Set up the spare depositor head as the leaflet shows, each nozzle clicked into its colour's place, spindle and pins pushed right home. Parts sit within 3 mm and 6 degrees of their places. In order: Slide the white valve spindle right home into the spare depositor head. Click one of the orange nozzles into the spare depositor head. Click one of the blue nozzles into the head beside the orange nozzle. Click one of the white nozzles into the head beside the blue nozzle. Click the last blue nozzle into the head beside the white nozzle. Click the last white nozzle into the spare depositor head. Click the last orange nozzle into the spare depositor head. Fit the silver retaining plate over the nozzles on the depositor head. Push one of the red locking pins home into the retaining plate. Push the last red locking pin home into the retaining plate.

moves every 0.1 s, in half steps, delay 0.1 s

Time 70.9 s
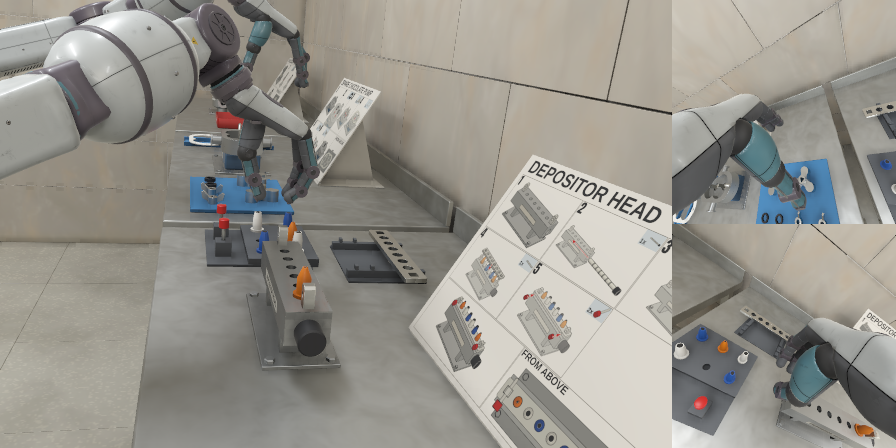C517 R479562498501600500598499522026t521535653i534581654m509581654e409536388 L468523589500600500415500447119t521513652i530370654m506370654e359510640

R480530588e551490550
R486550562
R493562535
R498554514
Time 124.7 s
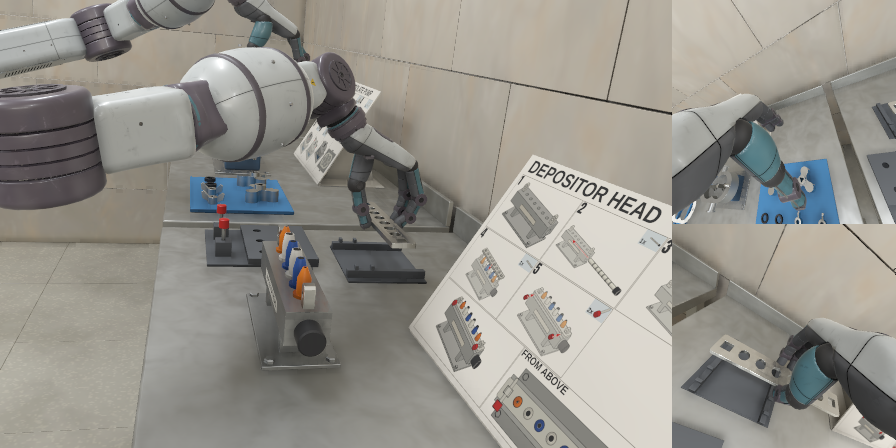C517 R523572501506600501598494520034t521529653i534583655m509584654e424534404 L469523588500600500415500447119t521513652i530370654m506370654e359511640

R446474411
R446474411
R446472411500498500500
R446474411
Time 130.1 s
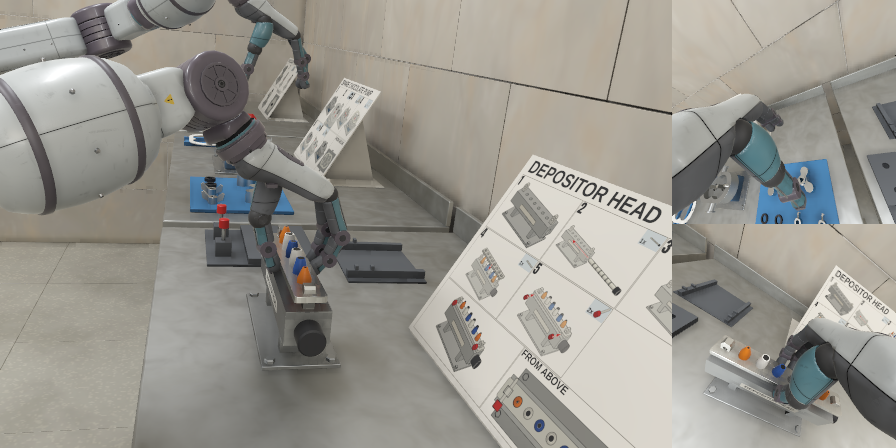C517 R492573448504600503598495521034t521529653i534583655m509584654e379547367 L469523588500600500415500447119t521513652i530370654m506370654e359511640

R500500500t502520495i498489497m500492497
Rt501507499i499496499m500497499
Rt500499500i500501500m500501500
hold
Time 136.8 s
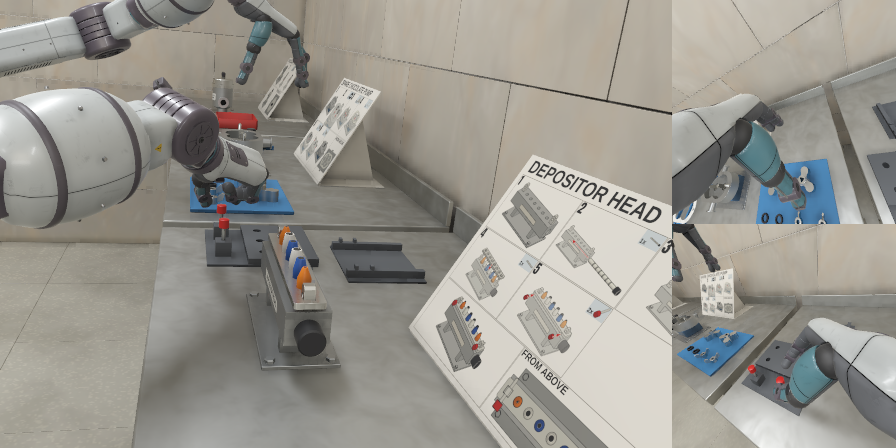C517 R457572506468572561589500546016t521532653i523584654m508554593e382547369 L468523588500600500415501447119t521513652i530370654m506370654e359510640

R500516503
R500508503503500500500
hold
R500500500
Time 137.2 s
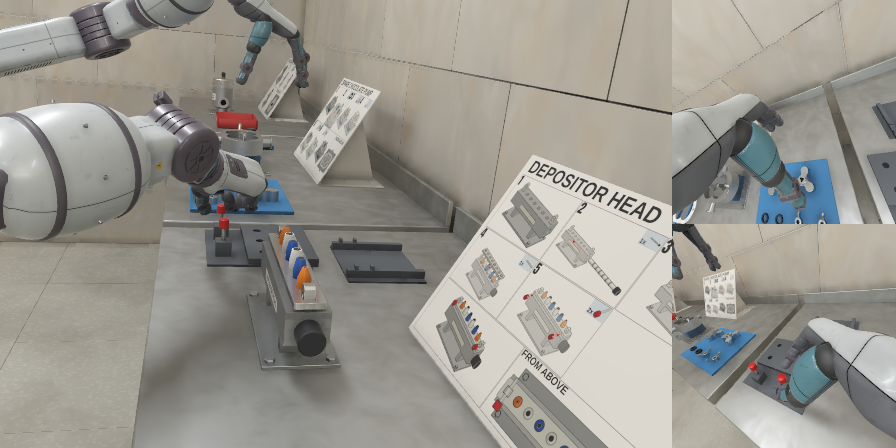C517 R456574506468571563589499546016t521532653i523584654m508554593e382548368 L468523589500600500415501447119t521513652i530370654m506370654e359510640

hold
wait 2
R504504512t500501500i500498500
R506510525498500501500t500503500
R507520527t501511498i501491498m500500497
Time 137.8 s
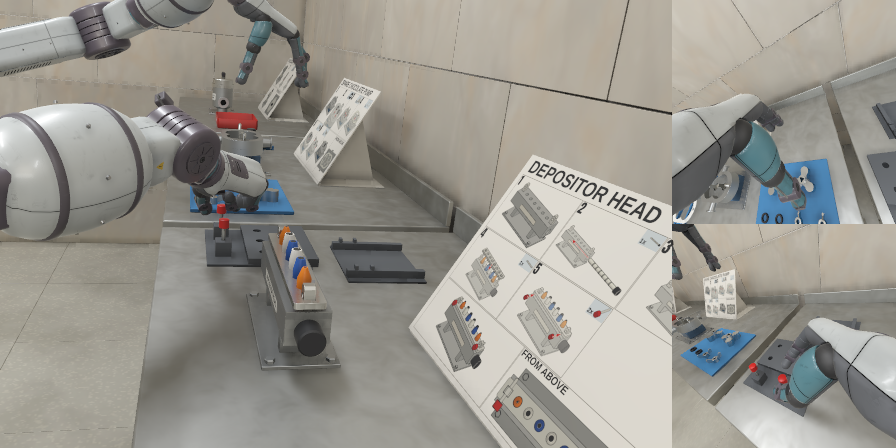C517 R457575509467571563589500547015t522533653i523583654m508554593e384547370 L468523588500600500415501447119t521513652i530370654m506370654e359510640

R507528520t500501500i500499500m500499500
R503530510t500505499i500495499m500500499
R500528503t499495501i499504501m500500502
R499516498
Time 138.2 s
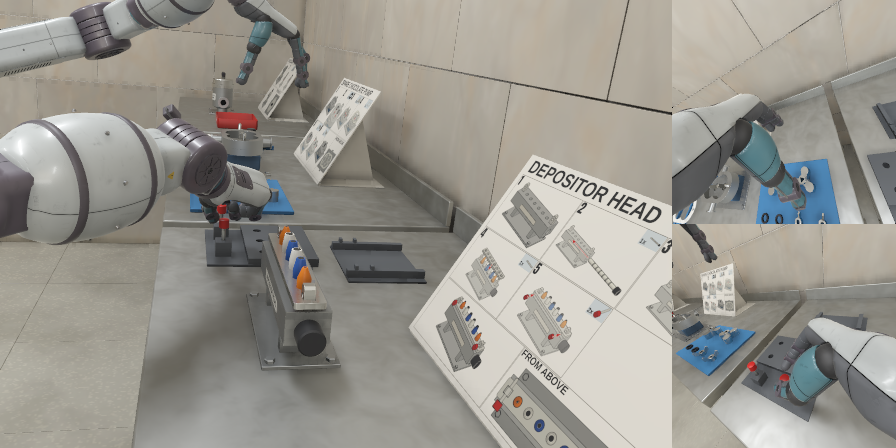C517 R458581512467571562589500546008t522538652i523579654m508554592e387546371 L468523589500600500415501447119t521513652i530370654m506370654e359510640

hold
R500500500
hold
hold
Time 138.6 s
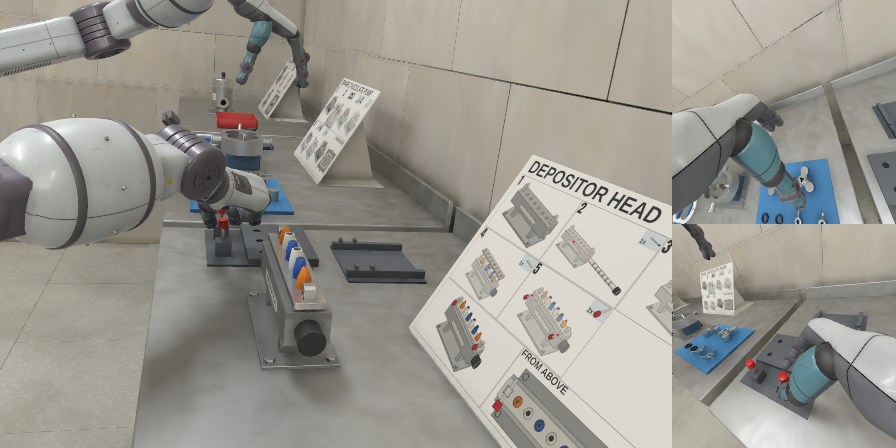C517 R458582512467571562589500546013t521534653i523582654m508554593e386546371 L468523589500600500415501447119t521513652i530370654m506370654e359510640

hold
Rt500503500i500498500
Rt500504500i500497500
Rt500504500
Rt500504500i500497500
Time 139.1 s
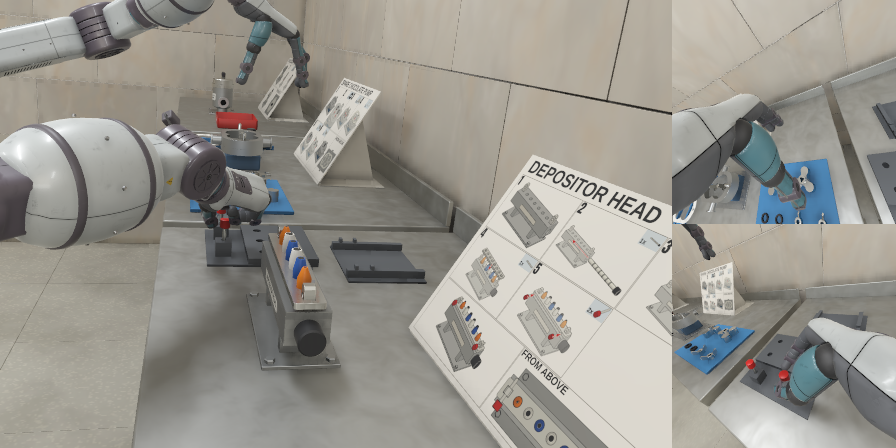C517 R458582512467571562589500546009t521538653i523580654m508554593e386546371 L468523589500600500415500447119t521513652i530370654m506370654e359510640

Rt500503500i500497500
Rt500503500i500497500
Rt500503500i500497500
Rt500503500i500496500
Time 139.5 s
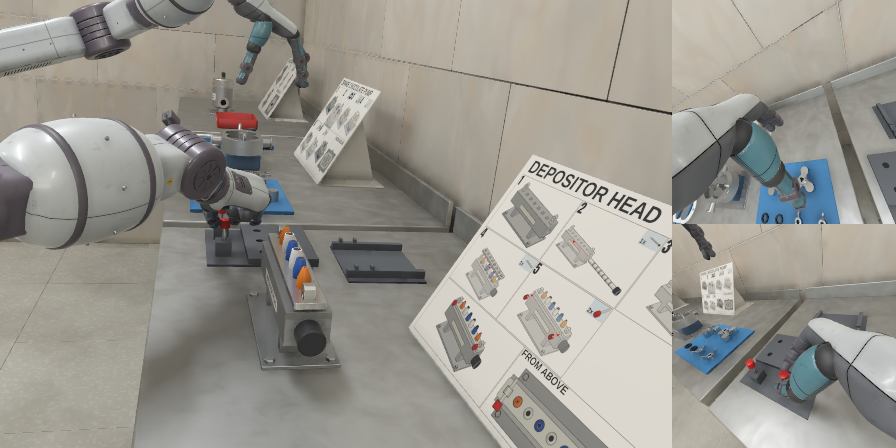C517 R458582512467571562589500546004t521541653i524577655m508554593e386546371 L468523589500600500415501447119t521513652i530370654m506370654e359510640

Rt500499500i500501500
Rt501505498i501495498m500500498
Rt501511496i502489496m500499496
Rt501516495i502485495
R500492500t501514496m500500496
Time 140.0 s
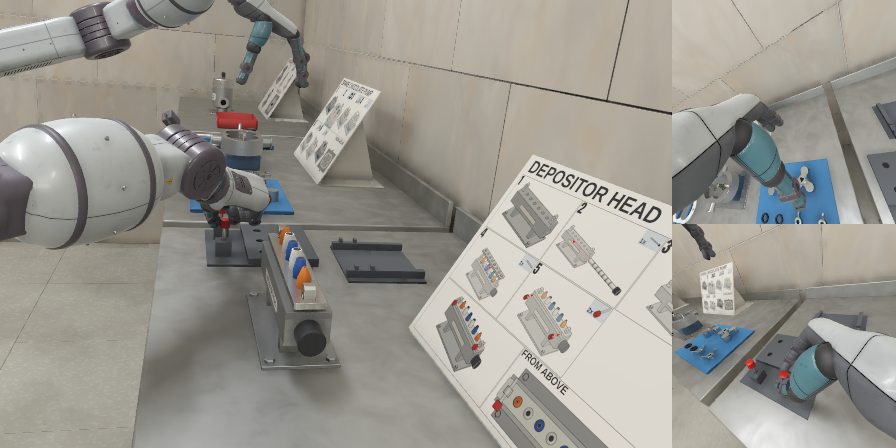C517 R458582512467571562589500546002t522542652i524575654m508554591e386546371 L468523589500600500415500447119t521513652i530370654m506370654e359510640

R500476500i502487496m500500496
R500454500500498500500m500500496
R500432500m500500496e506492501
R500424493496494491500m500500496e506490501
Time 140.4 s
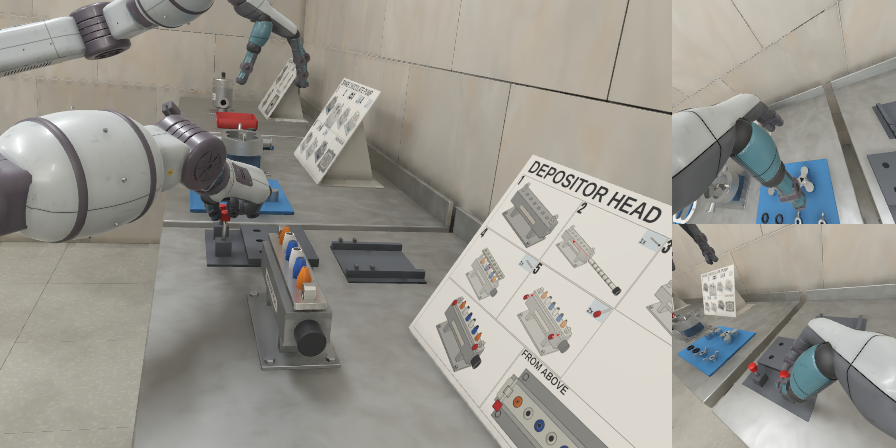C517 R458575511467571562588500547001t521543652i524575654m509554586e387546371 L468523589500600500415500447119t521513652i530370654m506370654e359510640

R499432481489486478500e500494500
R499450471485478469500t502513496m500500496
R500474466483474463500
R499494464481472460500
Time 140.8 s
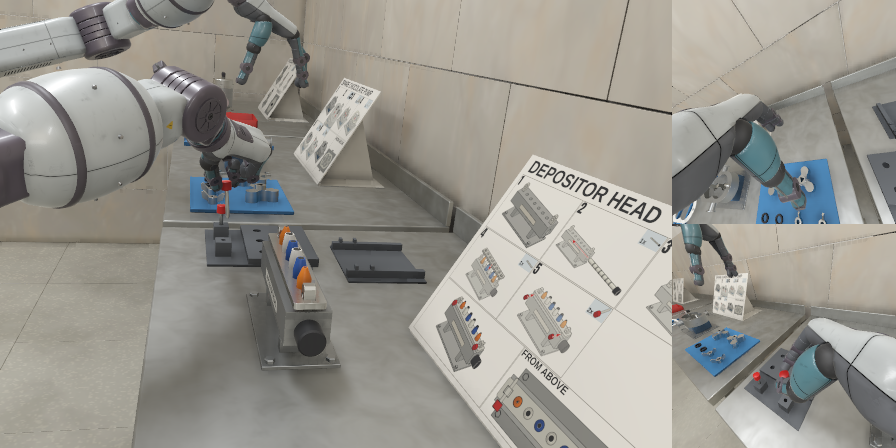C517 R458562507474581552581489557001t521543652i524575654m509554581e386545371 L468523589500600500415500447119t521513652i530370654m506370654e359510640

R498500462480472458500m500501498
R496502464480472458500
R496500464480470458500
R496500464480470458500
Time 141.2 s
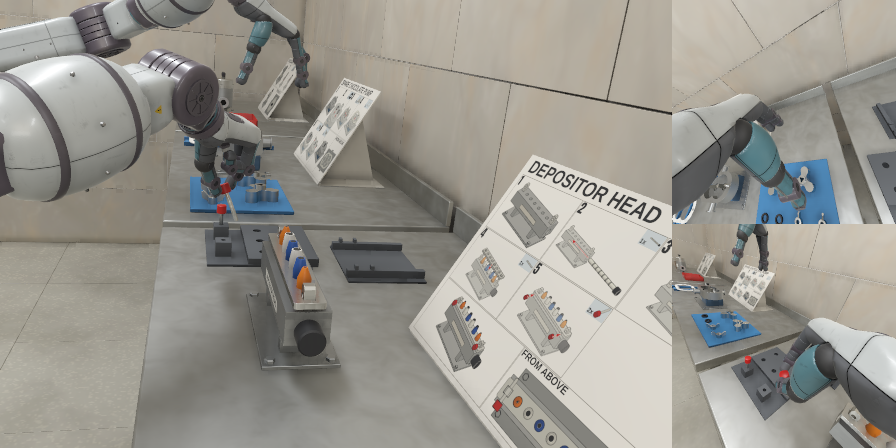C517 R458563498492593536561476575002t521543652i524575654m509555579e382548369 L468523589500600500415500447119t521513652i530370654m506370654e359510640

R496502464480472458500
R496504461480472458500e475504489
R496504461480472458500
R495504462480472458500
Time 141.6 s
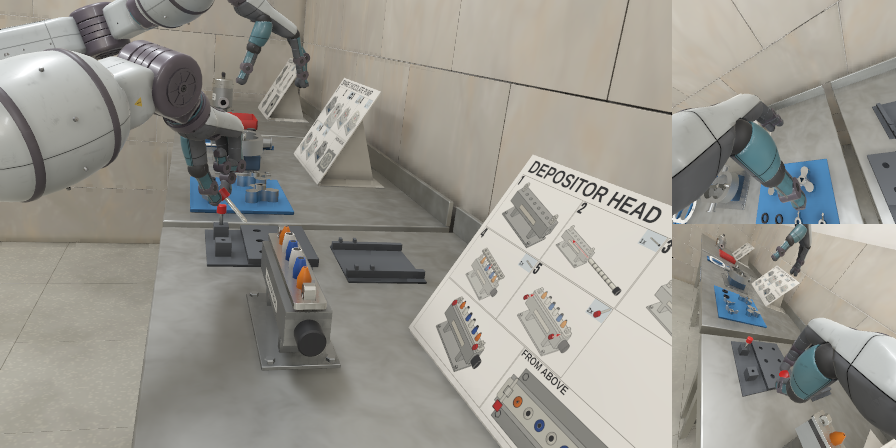C517 R459563489517596523535473590002t521543652i524575654m509555579e376550366 L468523589500600500415500447119t521513652i530370654m506370654e359510640

R496502461480472458500
R496506461480472458500
R495506459480472458500
R495506459478472459500
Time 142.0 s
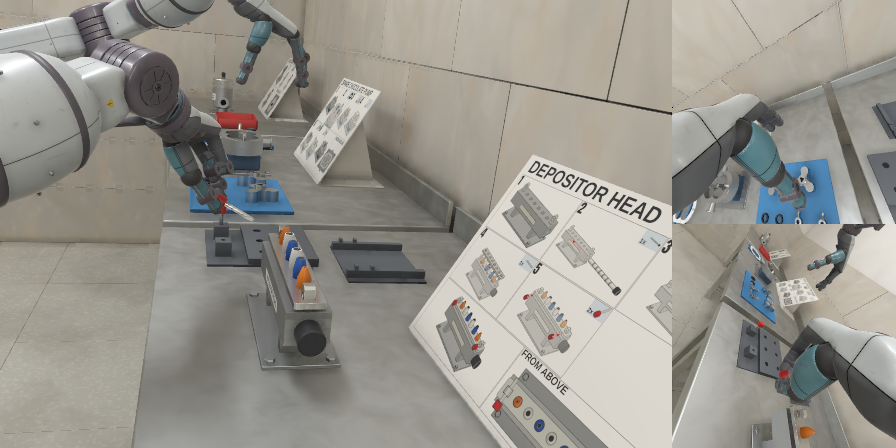C517 R459564480543589515507480598002t521543652i524575654m509555579e368554363 L468523589500600500415500447119t521513652i530370654m506370654e359510640

R495508459478472459500
R500514463480474462500
R508526470485478469500e461514491
R514532482489484478500
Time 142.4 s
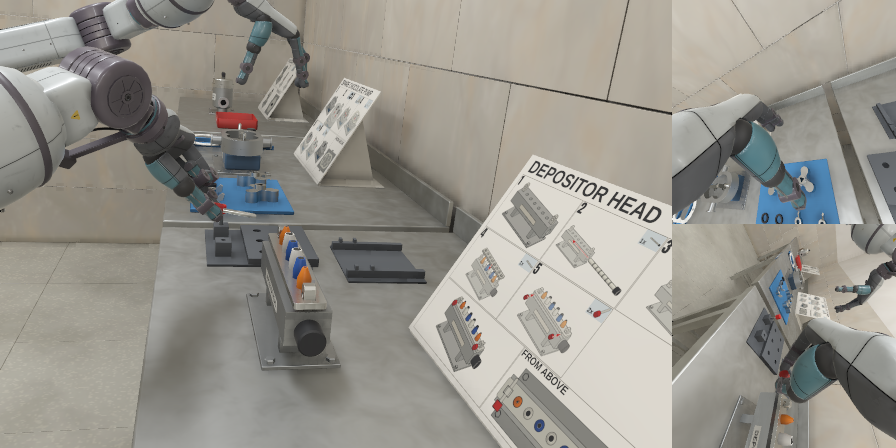C517 R460566472565575515483495598002t521543652i524575654m509555579e359559361 L468523589500600500415500447119t521513652i530370654m506370654e359510640

R516532496
R513524501
hold
hold
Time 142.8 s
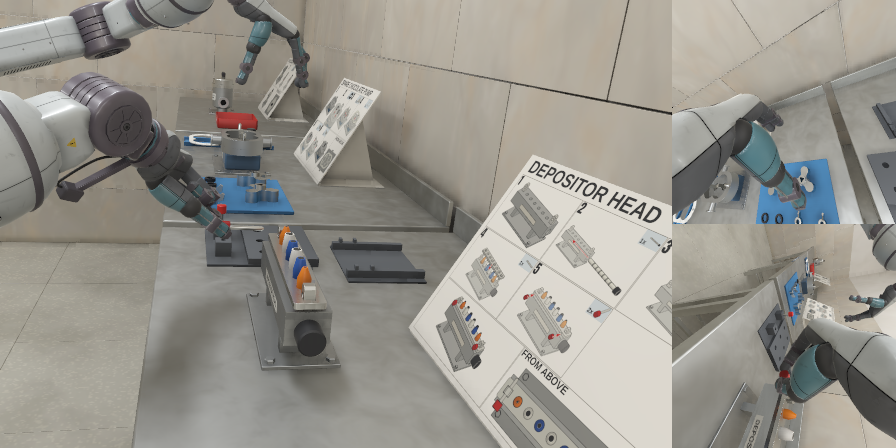C517 R463572471569571516478500598002t521543652i524575654m509555579e358559360 L468523589500600500415500447119t521513652i530370654m506370654e359510640

hold
hold
hold
R507502500t503513496m500501500
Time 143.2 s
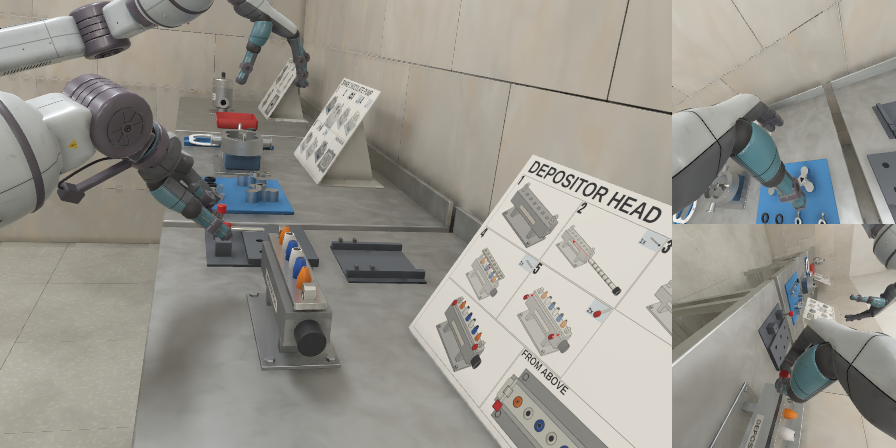C517 R462571470569571515478500598002t521543652i524575654m509555579e358559360 L468523588500600500415501447119t521513652i530370654m506370654e359510640

R513506501
R513506501500498500500
R513506501
R514502502
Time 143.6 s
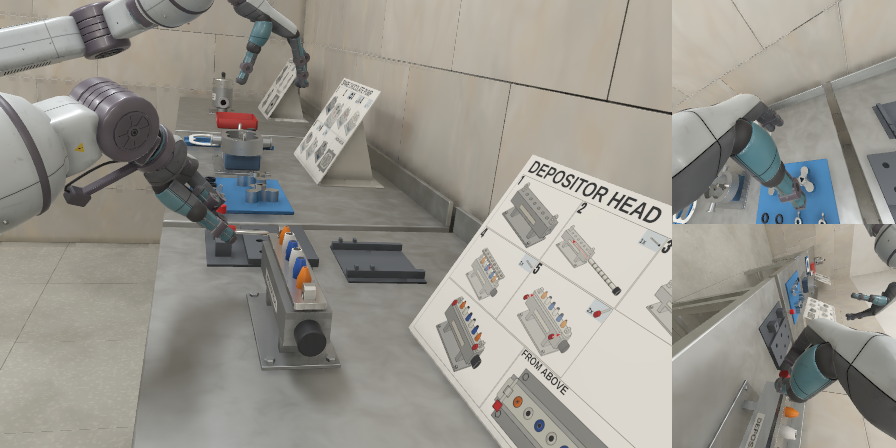C517 R465572471569571516477500597002t522543652i524575654m509556579e360559361 L468523589500600500415501447119t521513652i530370654m506370654e359510640

R514502502
R514500502
R514500502
R518500504
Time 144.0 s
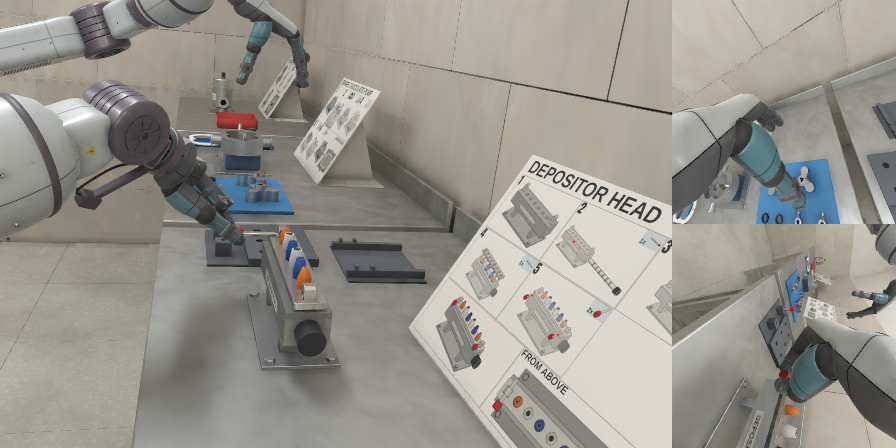C517 R468573471569571516477500597002t522543652i524575654m509556579e362558362 L468523589500600500415501447119t521513652i530370654m506370654e359510640

R524502505
R526502506
R526500506
R524500505
